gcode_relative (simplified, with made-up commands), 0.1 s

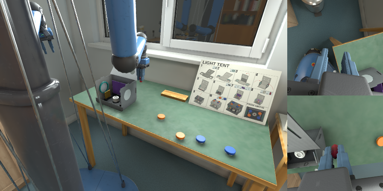R 438 -207 177, -3 -3 -100, -29 -96 4, 13. L 392 347 319, 28 12 -95, 69 -71 12, 30. Base. Camera -435 -394 528, 87 17 -47, 20 -98 2

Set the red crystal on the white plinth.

T1 G91 G1 X-3.7 Y21.9 Z3.3 A0.2 B-0.1 C-0.5 S0.0
